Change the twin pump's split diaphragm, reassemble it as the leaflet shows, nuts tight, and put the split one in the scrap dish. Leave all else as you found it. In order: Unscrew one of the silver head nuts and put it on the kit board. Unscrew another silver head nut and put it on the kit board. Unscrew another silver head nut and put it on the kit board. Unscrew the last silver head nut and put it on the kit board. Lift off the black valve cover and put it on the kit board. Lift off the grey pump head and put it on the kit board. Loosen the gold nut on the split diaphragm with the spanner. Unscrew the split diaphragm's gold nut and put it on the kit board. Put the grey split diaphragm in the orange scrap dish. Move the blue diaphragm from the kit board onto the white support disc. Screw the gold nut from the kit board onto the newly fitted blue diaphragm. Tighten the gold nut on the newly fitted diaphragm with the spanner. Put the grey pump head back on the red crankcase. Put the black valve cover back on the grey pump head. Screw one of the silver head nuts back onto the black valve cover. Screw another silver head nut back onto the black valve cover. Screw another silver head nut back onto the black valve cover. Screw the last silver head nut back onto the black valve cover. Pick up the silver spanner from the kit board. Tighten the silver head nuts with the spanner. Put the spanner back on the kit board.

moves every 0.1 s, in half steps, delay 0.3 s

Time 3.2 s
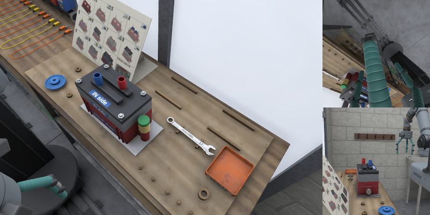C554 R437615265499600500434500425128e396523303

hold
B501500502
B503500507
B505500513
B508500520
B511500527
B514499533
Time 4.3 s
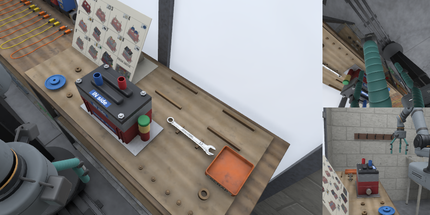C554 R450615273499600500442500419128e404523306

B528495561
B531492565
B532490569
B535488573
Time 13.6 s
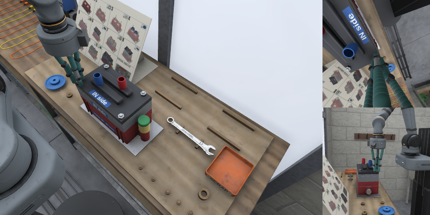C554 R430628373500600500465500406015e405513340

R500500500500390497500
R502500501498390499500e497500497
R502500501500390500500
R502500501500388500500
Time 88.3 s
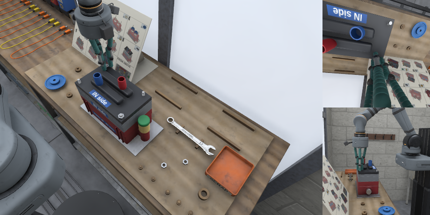C554 R451627391500600500405500469016e418521354

R502500501500388500500
R502500501500390500500e500500500
R502500501500390500500
R500500500500388497500
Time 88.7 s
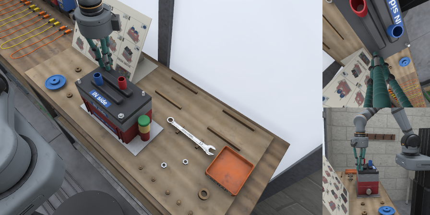C554 R451627391500600500461500408016e419520354

R502500501500388500500
R502500501500388500500
R502500501500388500500
R502500501500390500500
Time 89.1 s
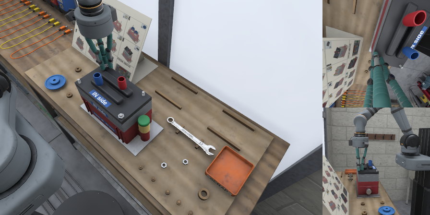C554 R451627391500600500543500410016e420519354

R502500501498390499500
R502500501498390499500
R502500501500388500500
R502500501500388500500e504498498
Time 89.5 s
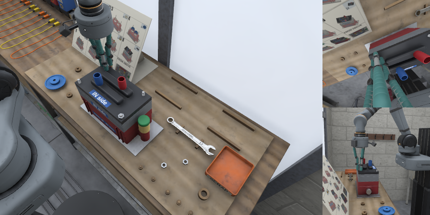C554 R451627391500600500596500474016e422518354

R502500501500388500500
R500500500500388500500
R502498501500388500500
R502498501500388500500
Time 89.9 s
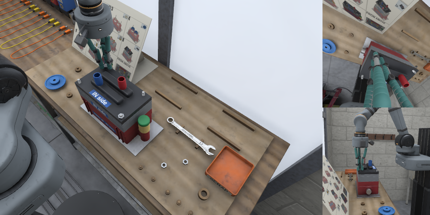C554 R451627391500600500584501555016e423517354

R500496500501398498500
R500496500501436498500
R500498500500478500500
hold
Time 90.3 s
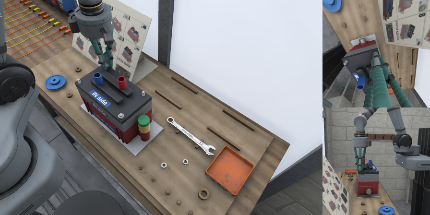C554 R451627391499600499514501599016e425516353

hold
R500484500
R501466498501502498500
R505448494500514500500e480490477
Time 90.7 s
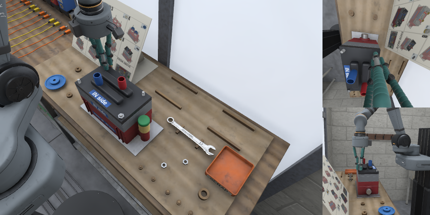C554 R451627391500600500485500599016e426515352

R513436485499532502500
R531434468499562502500
R551442449500588500500
R568464432500596500500
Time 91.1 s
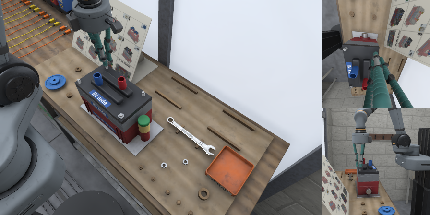C554 R451620390500600500490500600016e423514349

R573486423499596502500
R576504423497590500500
R576516423497584500500
R575524424497580500500
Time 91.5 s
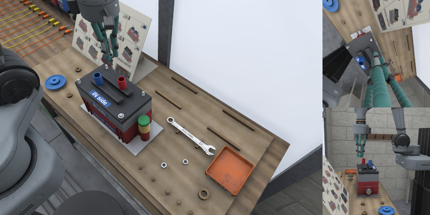C554 R461608380500600501546499589016e423512340

R573532426498578499500
R569540428498574499500
R568546429498572499500
R568550432500572497500
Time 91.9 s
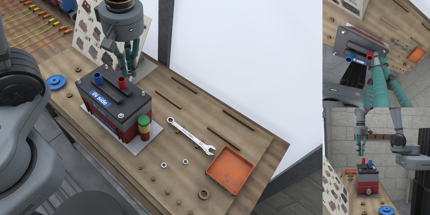C554 R477610363499600500591501542016e431512337

R564556436500570497500
R560562438500568497500
R559568442500570497500e573534487
R555576447500570497500
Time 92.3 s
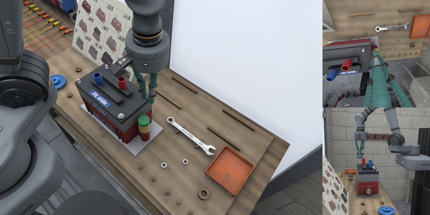C554 R492620348499600500599501486016e445514336

R547582453498568499500
R540588461500566497500
R533594468500562497500
R522588482500540497500
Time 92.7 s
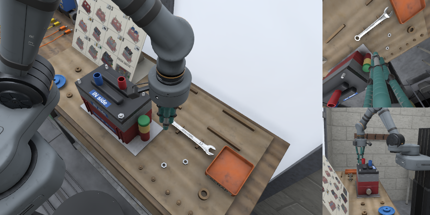C554 R505636335499600500578501438016e462522332

R511576491500516497500
R504564498
R502554501
R500540503
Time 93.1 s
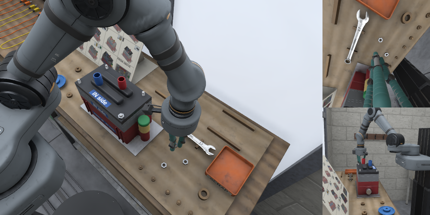C554 R512655327499600500545500411016e478533329

R499528502
R499514502
hold
hold
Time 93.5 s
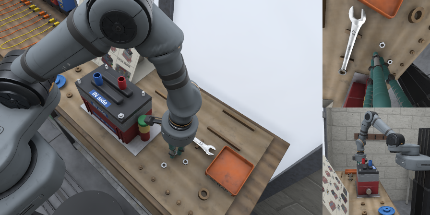C554 R512668327500600500544500410016e484542328

R500500500500500500513
R500498500
hold
R500498500
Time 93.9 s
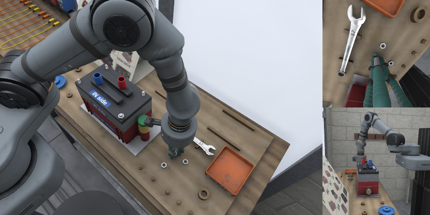C554 R512669327500600500544500410016e484543328

hold
hold
hold
hold
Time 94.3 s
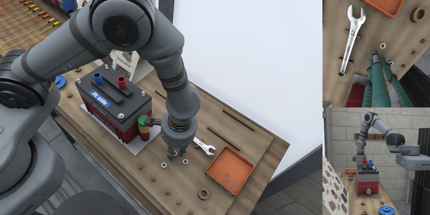C554 R512669327500600500543500410029e484542328

R500482500
R499460502500502500500
R496436502500514500500
R490418502500534500500
R475414507502564501500
R461418511502590501500
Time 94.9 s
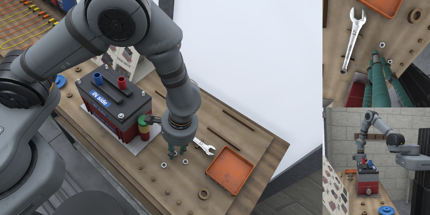C554 R512665327500600500543499410029e482539328

R448422513502602501500
R441428515502604501500
R437434517500602503500
R434438517500604503500
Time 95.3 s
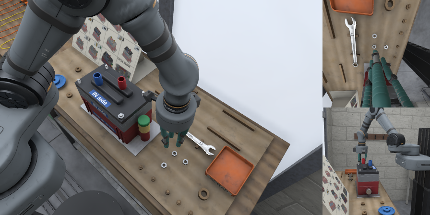C554 R507646328501600500500500400029e468527330

R433444516500604503500
R432448517500602503500
R433456518502602501500
R436462515502602501500
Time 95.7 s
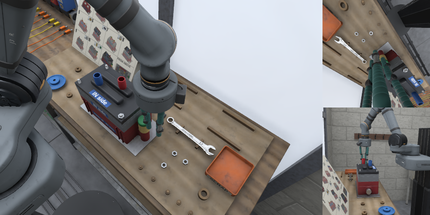C554 R494631332501600500429501430029e449518332

R440472514500602503500
R448480513500598503500
R464492511500584503500
R475500507500568503500
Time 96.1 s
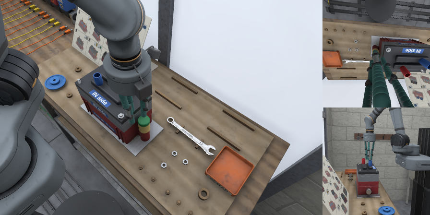C554 R480621336501600500400501501029e430513333

R486512504499542502500
R493518502500520500500
R496512502
hold
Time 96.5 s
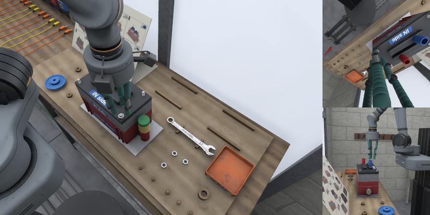C554 R471618338500600500420500560029e421512333

hold
hold
hold
hold
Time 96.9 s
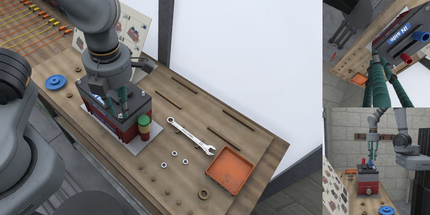C554 R470621338500600500426500567029e422512333

hold
R500512500
R500522500
R500526500
R500526500
R499522502
R500518500500498500500
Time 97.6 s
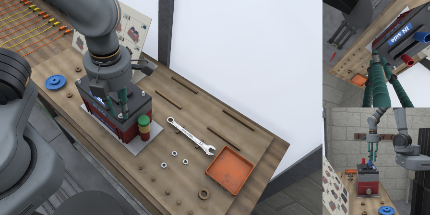C554 R470623338500600500426500567029e424512333

R500510500
hold
hold
R500500500500500500471
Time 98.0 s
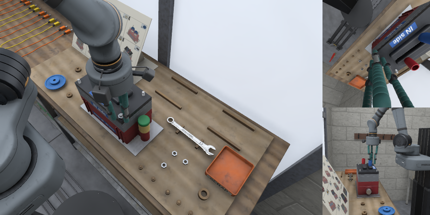C554 R470628338500600500425500566029e427513334

hold
hold
hold
hold
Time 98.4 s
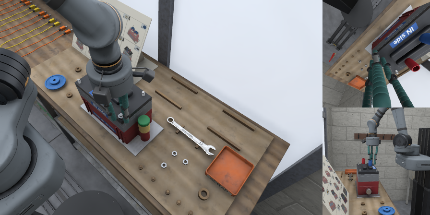C554 R470628338500600500425500566028e427513334

hold
hold
hold
R501500498
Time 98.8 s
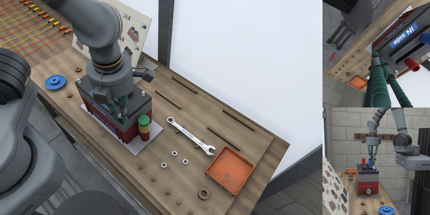C554 R470628338500600500425500566016e427513334

hold
hold
R501500498500490500500
R501500498500480500500
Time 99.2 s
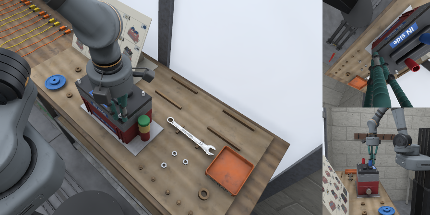C554 R470628338500600500425500566015e427513334

R501500498498464499500
R501500498498446499500
R501500498498428499500
R501500498500414500500
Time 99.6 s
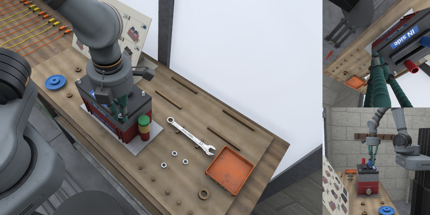C554 R470628338500600500419500559015e428513334

R501500498500402500500
R501500498498396499500
R501500498498394499500e496504502
R501500498498394499506
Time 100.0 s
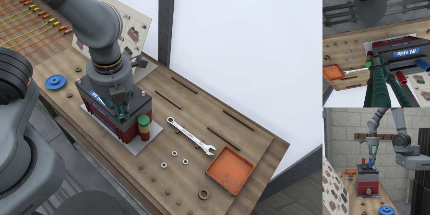C554 R469628338500600500400500505015e428513334

R501500498498394499500
R501500498499396502500
R501500498499394502500
R501500498498394499500
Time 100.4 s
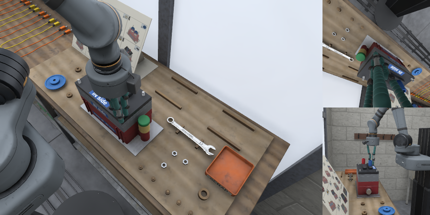C554 R469628338500600500427500431016e427513334

R501500498498394499500
R501500498500394500500
R501500498499394502500
R501500498497394500500
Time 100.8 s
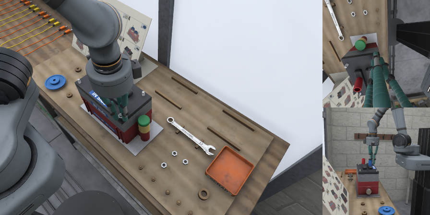C554 R469628338500600500499500400016e427513334

R501500498498394499500
R501500498500394500500
R501500498499396502500e497506503
R501500498498394499500
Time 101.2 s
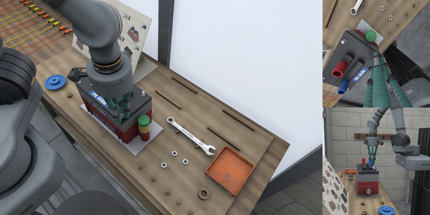C554 R469628338500600500572500431016e428513333

R501500498500396497500
R501500498498394499500
R501500498497394500500
R501500498497394500500
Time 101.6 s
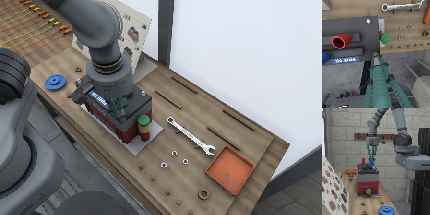C554 R469628338500600500600500504016e428513334

R501500498498396499500
R501500498498402499500
R501500498500438500500
R501500498500478500500
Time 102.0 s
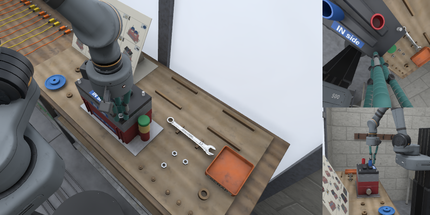C554 R469628338500600500566500575016e428513334

hold
hold
R501500498498510499511
R501498498498526499500
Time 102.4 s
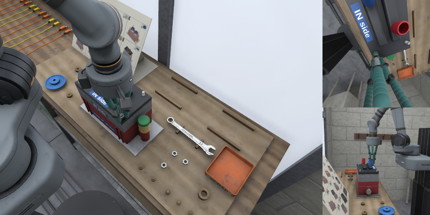C554 R469628338500600500534500594016e428512333

R501496498500564500500
R500496500502600501500
R499498502500616500500
R499500502500618500500
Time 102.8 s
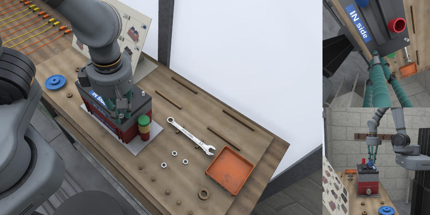C554 R470628338500600500548500588027e428512333

R500500500500618500500
R500500500500618500500
R500500500501618498500
R500500500501616498500
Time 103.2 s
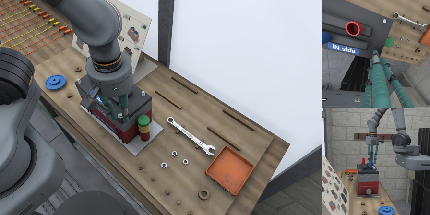C554 R470627338500600500598500520027e427513334

R500500500503618500500
R502500501503616500500
R500500500500616500500
R500500500500620500500
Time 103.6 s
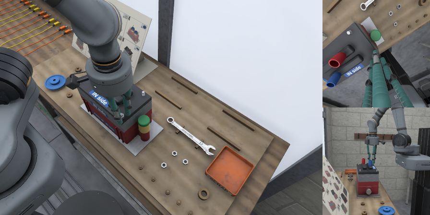C554 R470627338500600500577500436027e427513334

R500500500500618500500
R500500500500618500500
R500500500501618498500
R500500500501616498500
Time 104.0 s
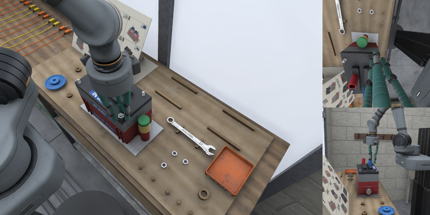C554 R470627338500600500498500400027e427513334

R500500500503618500500
R500500500500618500500
R500500500500620500500
R500500500500618500500
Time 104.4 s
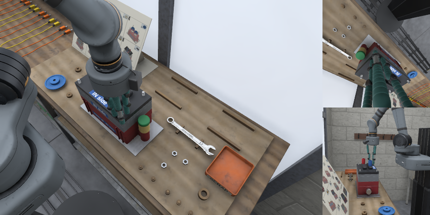C554 R470627338500600500421500439027e427513334

R500500500501618498500
R500500500501612498500
R500502500500590500500
R500502500500562500485
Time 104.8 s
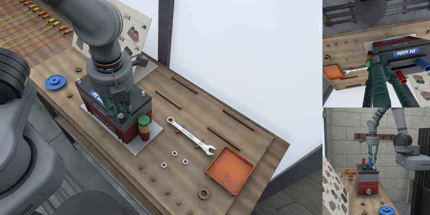C554 R470627338500600500403500525027e427513334

R500502500500536500500
R500502500500512500500
R500502500500460500500e499504502
R500502500500410500500
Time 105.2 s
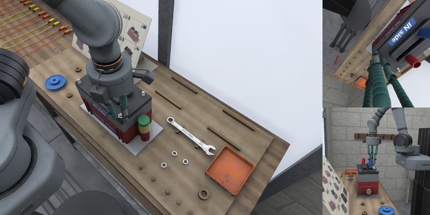C554 R470628338500600500434500576026e427513334

R501500498500388500500
R501500498497384500500
R501500498498384499500
R501500498500384500500
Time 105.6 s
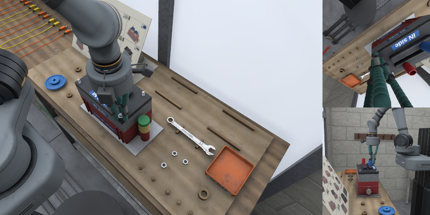C554 R470628338500600500410500543016e427514334

R501500498500384500500
R501500498500384500500
R501500498498384499500
R501500498498386499500
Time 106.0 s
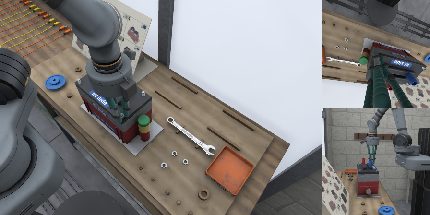C554 R470628338500600500409500458016e427513334

R501500498497386500500e497504503
R501500498499384502500
R501500498500384500500
R501500498500384500500
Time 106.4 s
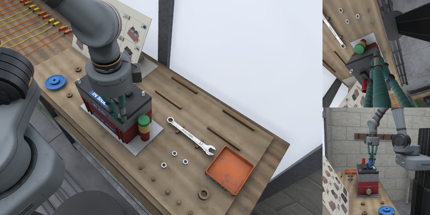C554 R469628338500600500475500403016e427513333

R501500498498386499500
R501500498498386499500
R501500498498386499500
R501500498497384500500
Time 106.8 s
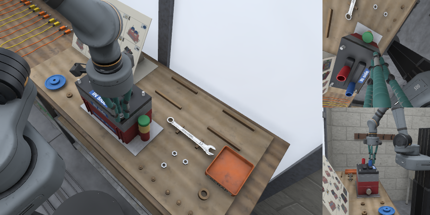C554 R469628338500600500559500419016e427513334

R501500498497384500500
R501500498500384500500
R501500498500386500500
R501500498498386499500
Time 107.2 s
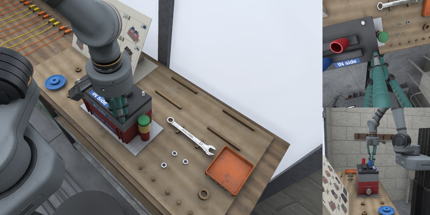C554 R469628338500600500600500493016e427513334

R501500498498382499500
R501500498497392500500
R501500498498434499500e499504502
hold
